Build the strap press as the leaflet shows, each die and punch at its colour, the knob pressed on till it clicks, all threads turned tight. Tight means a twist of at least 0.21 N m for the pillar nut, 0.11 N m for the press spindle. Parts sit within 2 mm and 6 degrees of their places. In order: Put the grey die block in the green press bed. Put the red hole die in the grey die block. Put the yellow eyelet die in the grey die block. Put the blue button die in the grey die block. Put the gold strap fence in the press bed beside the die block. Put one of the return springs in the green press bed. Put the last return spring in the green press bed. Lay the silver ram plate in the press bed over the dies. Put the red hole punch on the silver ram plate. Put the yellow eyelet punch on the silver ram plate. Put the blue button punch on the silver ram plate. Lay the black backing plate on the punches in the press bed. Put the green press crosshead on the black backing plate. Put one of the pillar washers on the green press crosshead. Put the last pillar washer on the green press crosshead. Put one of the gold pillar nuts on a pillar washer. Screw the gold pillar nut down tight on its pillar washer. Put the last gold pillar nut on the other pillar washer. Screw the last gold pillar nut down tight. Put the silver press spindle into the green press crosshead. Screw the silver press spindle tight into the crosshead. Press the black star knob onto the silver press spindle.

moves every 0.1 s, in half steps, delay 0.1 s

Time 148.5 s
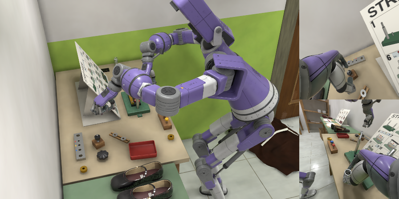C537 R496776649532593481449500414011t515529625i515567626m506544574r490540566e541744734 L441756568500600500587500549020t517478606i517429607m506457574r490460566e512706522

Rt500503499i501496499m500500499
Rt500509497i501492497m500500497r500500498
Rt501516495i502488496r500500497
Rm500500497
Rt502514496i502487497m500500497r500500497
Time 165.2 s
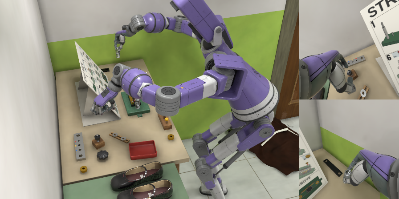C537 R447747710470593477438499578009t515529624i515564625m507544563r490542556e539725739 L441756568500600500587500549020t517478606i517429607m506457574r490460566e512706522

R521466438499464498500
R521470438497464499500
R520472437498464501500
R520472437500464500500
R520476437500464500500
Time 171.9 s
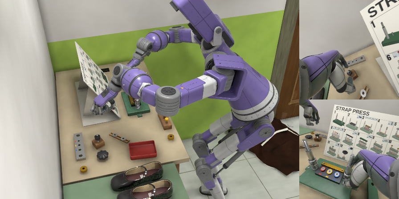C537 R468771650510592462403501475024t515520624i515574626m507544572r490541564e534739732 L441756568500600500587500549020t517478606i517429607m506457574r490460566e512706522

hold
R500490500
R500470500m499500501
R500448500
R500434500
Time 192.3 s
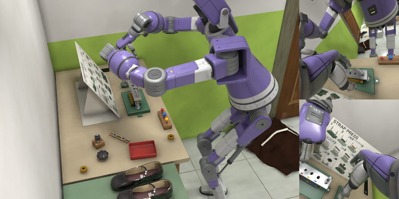C537 R461735658500600500403500476069t515488623i515601625m506543574r490540566e523719720 L469744616500600499437499422053t515487624i524420625m506419625r490459566e501702549

Rt500503501i499500500 L493492465500462500500e523492446
R511504487503498501500t500511501i499495500 L493494465500462500500
R528510467505496502500t500515501i500490500 L494494464500462500500
R546516446507492501500t500513499i500489498 L495498466502462499500
R557518433508490502500t500510494i500489491 L493498465502462499500
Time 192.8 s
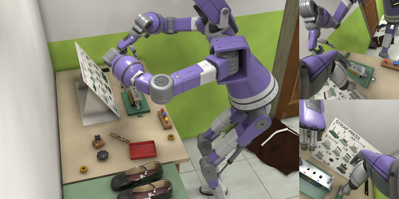C537 R465737653499600503404500474053t515500624i515593626m506543574r490540566e522720718 L467742606500600499471499404053t515487624i524420625m506419625r490459566e509702532

R561522428508490502500t500510488i500488484 L493498465500464500500
R563526427510490501500t501511484i501489485 L494498467500462500500
R562528430511490503500t501510488i502490491 L495500466500462500500e532490458
R562528430509490504500t501511493i502491497 L494502464500462500500
R563530427508490502500t499503499i500500499e472512440 L493502465500462500500
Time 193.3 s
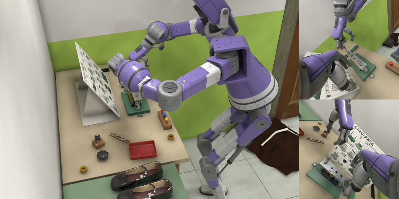C537 R479743636496599510406500466029t516515609i516576609m506543574r490540566e517725708 L466742598501600499503499400053t515487624i524420625m506419625r490459566e515701523

R562532426508490502500t500505498i500496498m501500498r500500499e466488441 L494504467500462500500
R560536429509490504500t500502499i500497500m501500500r500500501e460470442 L493504465501462502500
R559540432509490504500e460462438 L494506464501462502500
R558548435508490502500t501501500m500500501r500500501e467468429 L495506466500462500500
R554552439508490502500i500498499e481494426 L494506467500464500500
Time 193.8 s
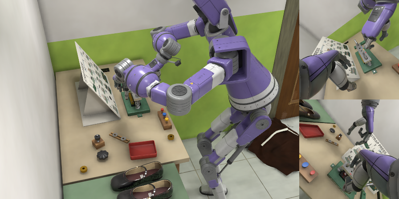C537 R497753616490598519410499456018t516523606i517569608m507543574r490540566e505720688 L464743588500600500541499409053t515487624i524420625m506419625r490459566e525699513

R548560447505492502500t501504499i501495498m500500498r500500497e494522430 L493510465500462500500
R541564453504494503500t499500500i500499500m499500500r500500499 L493510465500462500500
R527556470503496501500t500501500i500502501 L494510467500462500500
R513542486m500500501r500500501 L494512467500462500500
R505528497500498500500r500500501 L495516466500462500500
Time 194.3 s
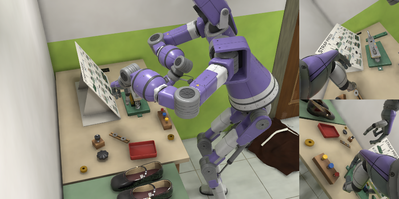C537 R507769604487596523413500451016t517525606i517568608m506543574r490540565e506727675 L462746579501600500570500429053t515487624i524420625m506419625r490459566e531699508

L495518466500464500500
L493522465500462500500
L494526467500462500500
L495528473498468501500
L497532481498478501500
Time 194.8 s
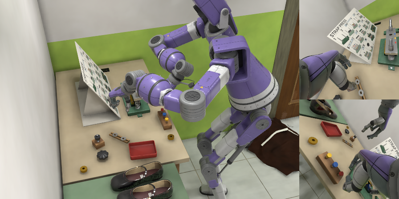C537 R507771604487596523413500451016t517525606i517569608m506543574r490540566e506728676 L460751570501600500590500457053t515487624i524420625m506419625r490459566e535700506

L499526489500488500500
hold
L499504498
hold
hold
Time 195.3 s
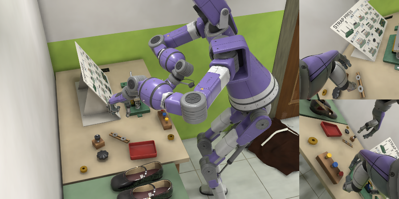C537 R507771604487596523413500451016t517525606i517569608m506543574r490540566e506728676 L460756568500600500593500464053t515487624i524420625m506419625r490459566e535702506

R499504498
R499522498
R497538499
R498538501
R500530500t500502500i500497500
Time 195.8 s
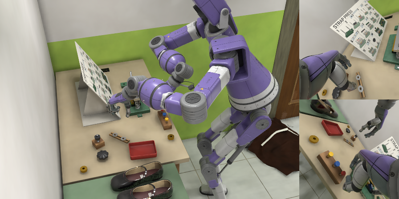C537 R507775604487596523413500451016t517525606i517569608m506543574r490540566e507729676 L460756568500600500593500464053t515487624i524420625m506419625r490459566e535702506

R500524500t500505500i500495500e504504503
R498520501i500495500
R498512501i500495500 L500500500
R500504500i500495500
Rt500501500i500495500
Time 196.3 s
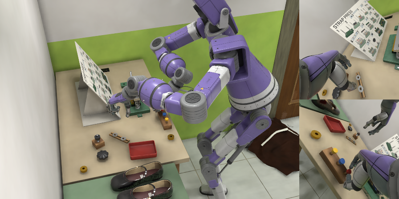C537 R507781604487596523413500451008t517530606i518563608m506543574r490540566e508731677 L460756568500600500593500464053t515487624i524420625m506419625r490459566e535702506

Rt501502500i501495500
Rt501503500i501495500
Rt500504500i501495500
Rt500501499i500498498
Rt500504498i500496497m500500498r500500498
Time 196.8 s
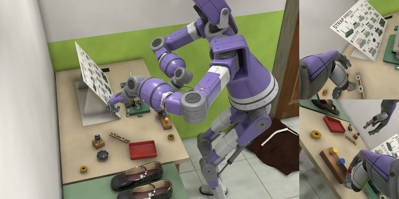C537 R507781604487596523413500451004t518532607i519558609m506543574r490540566e508731677 L460756568500600500593500464053t515487624i524420625m506419625r490459566e535702506

Rt501507496i501493495m500500497r500500497
Rm500500497
Rt501507497i502491496m500500497r500500497
R500490500m500500497r500500497
R500476500m500500497
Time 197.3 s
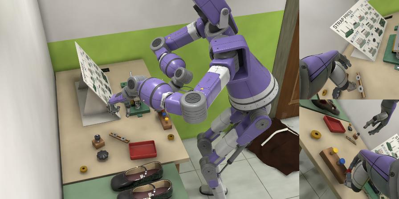C537 R507781604487596523413500451002t518533606i518558608m506543571r490540563e509731677 L460756568500600500593500464053t515487624i524420625m506419625r490459566e535702506

R500454500t500507497m500500497r500500497
R498434501e485470492
R488420507500502500500m500500497r500501497e481460499
R475412516500506500500e475440509
R459418529500510500500e469410523
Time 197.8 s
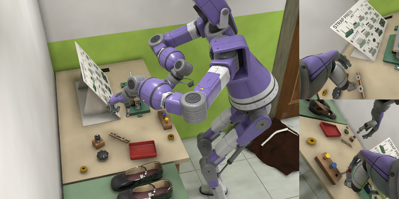C537 R505765605487597523412500452002t518533606i519558608m507543566r490541558e504722677 L460756568500600500593500464053t515487624i524420625m506419625r490459566e535702506

R443428538501512502500m500501498r500501498e473388538
R431442544499514503500e486402551
R425454550499518503500e501438556
R422472553498518501500e510470556
R419486553499518503500
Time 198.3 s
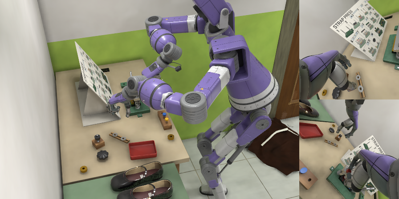C537 R491750615488596524408498462003t518533606i519558608m507544563r490542556e501703687 L460756568500600500593500464053t515487624i524420625m506419625r490459566e535702506

R426508549499516503500
R436526541499514503500
R461538528501508502500
R480536513501504502500
R495520503
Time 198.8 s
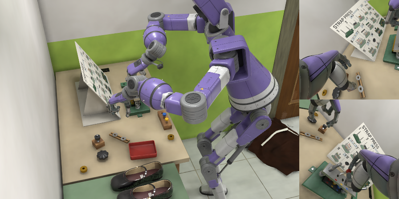C537 R473754627490596525403497475003t518533606i519558608m507544563r490542556e505705697 L460756568500600500593500464053t515487624i524420625m506419625r490459566e535702506

hold
hold
hold
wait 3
R502504499
R503508501
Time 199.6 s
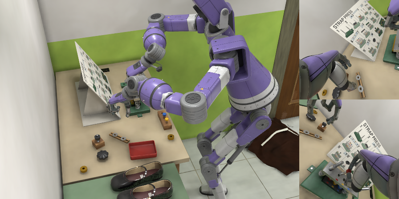C537 R473756627490596525403496475003t518533606i519558608m507544563r490542556e505706697 L460756568500600500593500464053t515487624i524420625m506419625r490459566e535702506

R503510501
R500512500
R500514500
R500514500e500500500
hold
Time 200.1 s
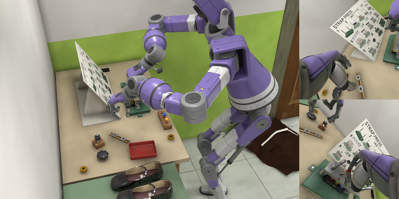C537 R473759627490596525403496475003t518533606i519558608m507544563r490542556e505707698 L460756568500600500593500464053t515487624i524420625m506419625r490459566e535702506

hold
R500500500
hold
hold
R500512500
R500524500
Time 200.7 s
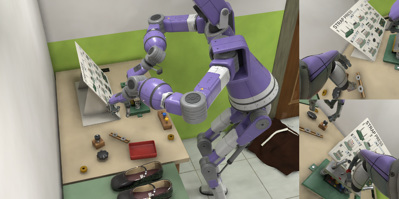C537 R473760627490596525403496475003t518533606i519558608m507544563r490542556e505707697 L460756568500600500593500464053t515487624i524420625m506419625r490459566e535702506

R500530500
R500528500
R500522500
R500516500
hold
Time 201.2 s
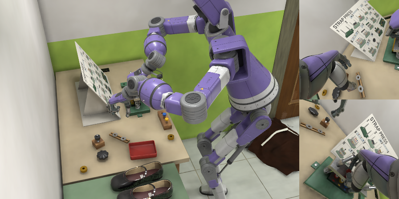C537 R473767627490596525403496475003t518533606i519558608m507544563r490542556e506711697 L460756568500600500593500464053t515487624i524420625m506419625r490459566e535702506

R502502499
hold
hold
Rt502507497m500501499r500501500
hold
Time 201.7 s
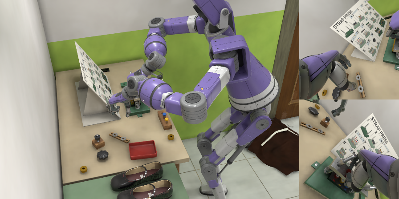C537 R473767627490596525403496475003t518533606i519558608m507544563r490542556e506711697 L460756568500600500593500464053t515487624i524420625m506419625r490459566e535702506

hold
Rt500504499i500496498
Rt499500500i500499500m500499501r500499500
Rt499499500i500501500
Rt500498500i500502500
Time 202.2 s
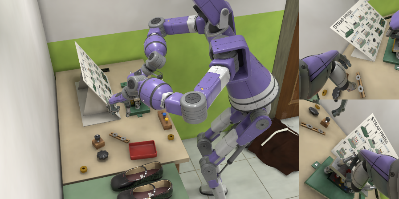C537 R473767627490596524403496475004t518533607i519559609m507545563r490542556e506711697 L460756568500600500593500464053t515487624i524420625m506419625r490459566e535702506

Rt500497501i500502500
Rt500497501i500503500
Rt499492500i499510500m500499504r500499504
Rt499490500i498510499m500500506r500498506
Rt499491500i498506499m500500506r500498506
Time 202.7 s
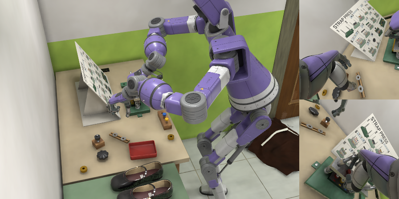C537 R473767627490596525403496475016t517525607i518568608m507544567r490541559e506711697 L460756568500600500593500464053t515487624i524420625m506419625r490459566e535702506

Rt500496499m500500506r500499506
Rt500499499i500499500m500500505
Rt500503499r500500503
R500482500t500505500
R503448496502498499500r500500501e494468501
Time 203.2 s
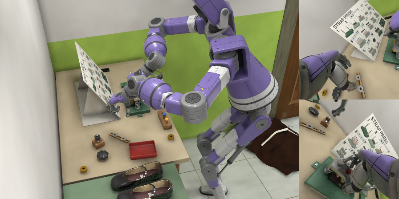C537 R473767627490596525403496475019t517522606i517568608m507544574r490540565e506711697 L460756568500600500593500464053t515487624i524420625m506419625r490459566e535702506

R513420486502492499500t500501500i500502500e489450497
R529410469499484498500t500499500
R544424451499474498500
R557448437501468497500
R565476431502464499500
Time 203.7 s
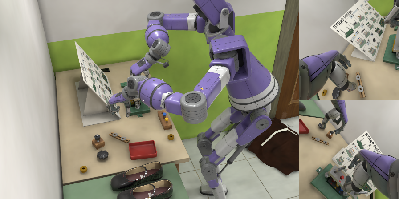C537 R482747617487596523409497458018t517524606i517570608m507544574r490540566e502701692 L460756568500600500593500464053t515487624i524420625m506419625r490459566e535702506

R564498429502462499500e487494450
R564516429501462497500
R567528430501462497500
R569542429499462498500
R565552431499464498500
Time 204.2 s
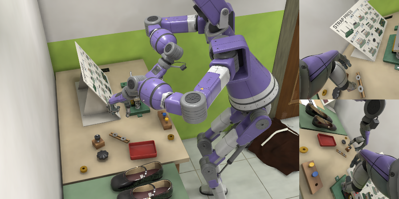C537 R499752598480596518429499429018t517524606i517570608m507544574r490540566e500704678 L460756568500600500593500464053t515487624i524420625m506419625r490459566e535702506

R559562436501466497500e503534446
R553572442499470498500e506536452
R542570455499476498500
R523558476500486500500
R510540490
